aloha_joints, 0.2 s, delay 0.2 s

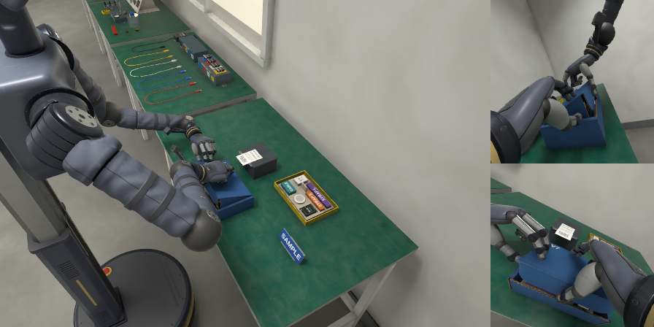R joints 41 37 -95 110 -14 -62 109, 444 -50 893, 20 27 -94, 98 -2 20, 88, tips 15 -6 124, 24 97 126, 6 97 125, -10 40 64, -21 39 58. L joints 16 14 -20 58 109 -79 -93, 437 42 889, -16 -77 -62, -24 64 -73, 37, tips 16 -24 124, 24 -77 125, 6 -75 125, -10 -40 64, -21 -40 58. Torso joints 858. Base. Camera 133 -811 1753, 36 63 -69, 87 -49 1
[0.276, 0.243, -0.344, 1.014, 1.910, -1.384, -1.624, 0.39, 0.016, -0.024, 0.124, 0.024, -0.077, 0.125, 0.006, -0.075, 0.125, -0.010, -0.040, 0.064, -0.021, -0.040, 0.058, 0.723, 0.640, -1.658, 1.915, -0.240, -1.087, 1.899, 0.92, 0.015, -0.006, 0.124, 0.024, 0.097, 0.126, 0.006, 0.097, 0.125, -0.010, 0.040, 0.064, -0.021, 0.039, 0.058, 0.858, 0.000, 0.000, 0.000]

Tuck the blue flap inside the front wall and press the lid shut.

[0.289, 0.270, -0.399, 1.085, 1.819, -1.335, -1.546, 0.30, 0.016, -0.028, 0.124, 0.024, -0.074, 0.125, 0.006, -0.070, 0.125, -0.010, -0.040, 0.063, -0.021, -0.040, 0.058, 0.709, 0.634, -1.682, 1.898, -0.318, -1.092, 1.935, 0.77, 0.015, -0.003, 0.124, 0.024, 0.097, 0.125, 0.006, 0.097, 0.125, -0.010, 0.041, 0.065, -0.021, 0.039, 0.060, 0.859, 0.000, 0.000, 0.000]
